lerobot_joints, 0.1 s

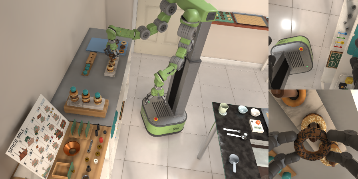R joints -13 18 46 47 122 145 6, 586 -80 121, 0 0 -100, -64 77 0, 41, tips 18 -30 131, 18 27 130, -18 28 130, -18 -29 130. L joints 44 -24 68 66 125 142 -112, 350 458 62, 0 0 -100, 97 -23 0, 126, tips 18 74 147, 18 -74 147, -18 -74 147, -18 74 147. Torso joints 769. Base. Camera 878 1526 1311, -22 -68 -70, -97 25 7
{"right_j1.pos": -13.1, "right_j2.pos": 18.2, "right_j3.pos": 46.3, "right_j4.pos": 47.0, "right_j5.pos": 122.3, "right_j6.pos": 144.8, "right_j7.pos": 5.5, "right_grip.pos": 32, "right_thumb_x.pos": 18.0, "right_thumb_y.pos": -30.4, "right_thumb_z.pos": 130.9, "right_index_x.pos": 18.4, "right_index_y.pos": 26.6, "right_index_z.pos": 130.2, "right_middle_x.pos": -18.4, "right_middle_y.pos": 27.5, "right_middle_z.pos": 130.1, "right_ring_x.pos": -18.4, "right_ring_y.pos": -28.8, "right_ring_z.pos": 130.2, "left_j1.pos": 44.1, "left_j2.pos": -24.1, "left_j3.pos": 68.2, "left_j4.pos": 65.7, "left_j5.pos": 124.8, "left_j6.pos": 141.7, "left_j7.pos": -112.5, "left_grip.pos": 100, "left_thumb_x.pos": 18.4, "left_thumb_y.pos": 74.0, "left_thumb_z.pos": 146.6, "left_index_x.pos": 18.4, "left_index_y.pos": -74.1, "left_index_z.pos": 146.5, "left_middle_x.pos": -18.4, "left_middle_y.pos": -74.1, "left_middle_z.pos": 146.5, "left_ring_x.pos": -18.4, "left_ring_y.pos": 74.1, "left_ring_z.pos": 146.5, "t1.pos": 768.5, "forward.pos": 0.0, "left.pos": 0.0, "turn_left.pos": 0.0}

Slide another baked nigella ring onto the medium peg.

{"right_j1.pos": -13.2, "right_j2.pos": 18.2, "right_j3.pos": 41.5, "right_j4.pos": 49.5, "right_j5.pos": 125.9, "right_j6.pos": 140.1, "right_j7.pos": 9.2, "right_grip.pos": 21, "right_thumb_x.pos": 18.0, "right_thumb_y.pos": -26.2, "right_thumb_z.pos": 129.7, "right_index_x.pos": 18.4, "right_index_y.pos": 19.0, "right_index_z.pos": 127.8, "right_middle_x.pos": -18.4, "right_middle_y.pos": 20.2, "right_middle_z.pos": 128.0, "right_ring_x.pos": -18.4, "right_ring_y.pos": -19.4, "right_ring_z.pos": 126.9, "left_j1.pos": 44.0, "left_j2.pos": -24.1, "left_j3.pos": 68.2, "left_j4.pos": 65.7, "left_j5.pos": 124.8, "left_j6.pos": 141.7, "left_j7.pos": -112.5, "left_grip.pos": 100, "left_thumb_x.pos": 18.4, "left_thumb_y.pos": 74.0, "left_thumb_z.pos": 146.6, "left_index_x.pos": 18.4, "left_index_y.pos": -74.1, "left_index_z.pos": 146.5, "left_middle_x.pos": -18.4, "left_middle_y.pos": -74.1, "left_middle_z.pos": 146.5, "left_ring_x.pos": -18.4, "left_ring_y.pos": 74.1, "left_ring_z.pos": 146.5, "t1.pos": 768.5, "forward.pos": -0.2, "left.pos": 0.1, "turn_left.pos": 0.0}
